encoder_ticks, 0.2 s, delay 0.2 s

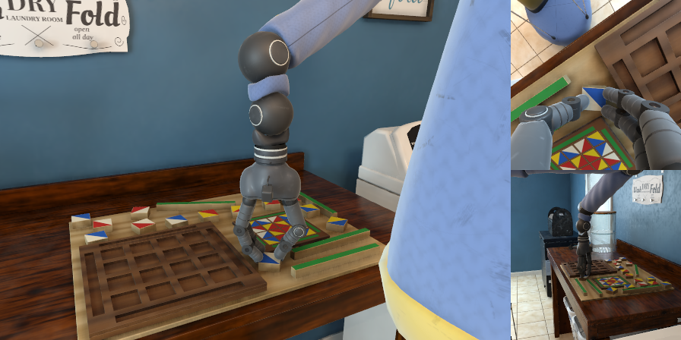R joints 93 32 -122 124 -63 -14 138, 553 -134 947, 0 0 -100, 78 63 0, 19, tips 0 -22 177, 15 20 178, -15 20 178. Torso joints 891. Base. Camera 76 325 1310, 72 -63 -29, -66 -75 1
3111,2418,657,3454,1337,1891,3615,19,0,-22,177,15,20,178,-15,20,178,891,0,0,2048

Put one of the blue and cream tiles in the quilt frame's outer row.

3147,2419,669,3473,1323,1925,3623,4,0,-14,174,15,14,177,-15,14,176,887,0,0,2048
